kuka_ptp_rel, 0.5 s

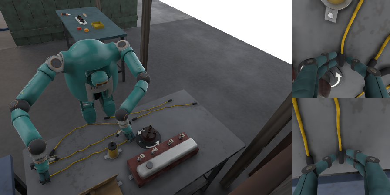R joints 54 62 -37 71 -119 88 -169, 545 -473 26, 9 -17 -98, 99 6 8, 24, tips 0 -21 145, 12 20 147, -12 20 147. L joints 89 20 -77 62 -104 89 -107, 534 27 26, 3 18 -98, -97 -22 -7, 23, tips 0 21 146, 12 -19 146, -12 -19 146. Torso joints 474. Base. Camera 1148 -280 1006, -61 42 -67, 51 86 6

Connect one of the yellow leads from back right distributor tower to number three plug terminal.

R: PTP_REL {A1 -0.32, A2 -0.87, A3 -0.61, A4 -1.30, A5 -0.47, A6 -1.39, A7 -0.32}
R: GRIP(0.0)
R: SET_thumb({thumb_x 0.0, thumb_y 25.7, thumb_z -10.6})
R: SET_index({index_x 0.0, index_y -20.6, index_z -7.5})
R: SET_middle({middle_x 0.0, middle_y -20.6, middle_z -7.5})
L: PTP_REL {A1 -0.74, A2 -0.82, A3 -0.56, A4 -1.51, A5 -0.50, A6 -1.12, A7 -0.63}
L: GRIP(8.9)
L: SET_thumb({thumb_x 0.0, thumb_y -10.6, thumb_z -3.5})
L: SET_index({index_x 0.0, index_y 7.8, index_z -1.7})
L: SET_middle({middle_x 0.0, middle_y 7.8, middle_z -1.7})
